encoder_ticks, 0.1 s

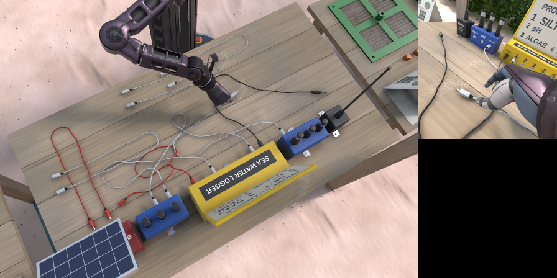R joints 100 111 -123 131 -127 35 -119, 340 -342 59, 12 35 -93, 95 -31 0, 15, tips 13 20 104, 13 59 106, 5 36 62, -8 34 55, -18 33 50. Torso joints 637. Base. Camera 509 -885 1231, -11 30 -95, 86 51 6
3185,3312,647,3541,598,2445,690,15,13,20,104,13,59,106,5,36,62,-8,34,55,-18,33,50,637,0,0,2048

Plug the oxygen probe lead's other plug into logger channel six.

3218,3274,567,3542,505,2434,782,15,12,20,104,13,59,106,5,36,62,-8,34,55,-17,33,50,637,0,0,2048
